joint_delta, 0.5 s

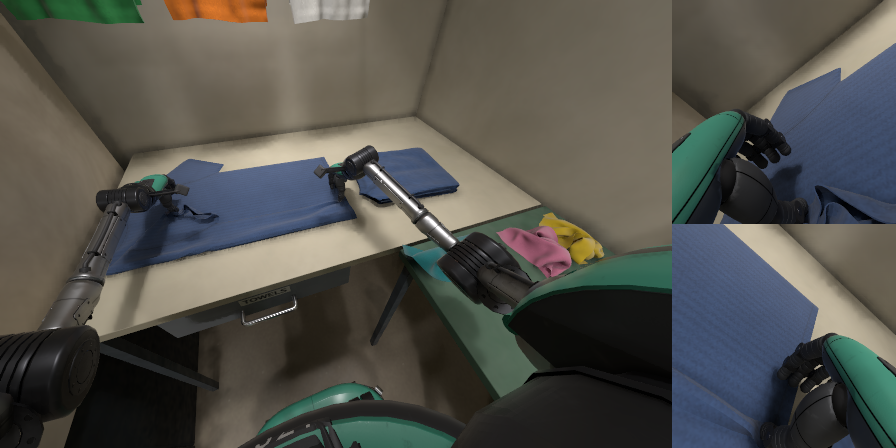R joints 43 26 -28 73 24 -60 18, 661 -245 868, 9 0 -100, 100 0 9, 47, tips 15 16 124, 21 78 125, 4 78 125, -12 78 122, -28 80 109. L joints 53 11 -16 46 13 -33 6, 765 246 880, 37 0 -93, -93 0 -37, 46, tips 15 -16 125, 21 -78 125, 4 -78 125, -12 -78 122, -28 -80 109. Torso joints 290. Base. Head -20 43. Camera 111 -28 1345, 63 -25 -73, -34 -94 3

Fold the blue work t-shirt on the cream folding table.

R558472495426501514476501t500500500i500500501m500500501r500500500l500500500 L512493504476488577504501t500500500i500500500m500500500r500500500l500500500
